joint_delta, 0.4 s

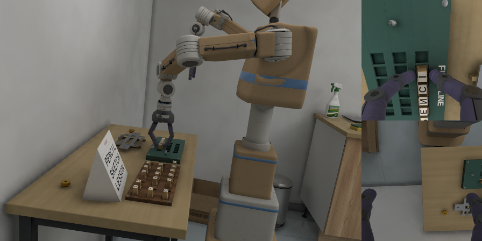R joints 120 28 -101 112 -83 25 83, 354 -206 307, 0 0 -100, 0 100 0, 126, tips 0 -74 146, 0 74 147. L joints 81 11 -112 74 -65 -2 -22, 411 159 43, 0 0 -100, 100 8 0, 19, tips 0 19 146, 0 -17 147. Torso joints 635. Base. Camera 170 1370 443, 13 -96 -23, -98 -16 11

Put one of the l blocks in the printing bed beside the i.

R500500500501500500501500 L547622521641466490508501t500500500i500499499 B500500500
